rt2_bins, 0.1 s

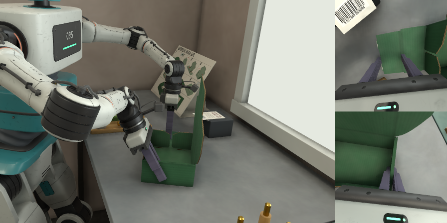R 458 -101 30, 50 3 -87, 4 -100 0, 9. L 447 249 14, 0 -3 -100, 6 -100 3, 70. Base. Camera 514 -913 536, -6 93 -35, 99 10 8

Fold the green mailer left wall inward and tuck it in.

0 128 128 128 128 128 128 255 128 127 132 128 128 128 117 128 128 128
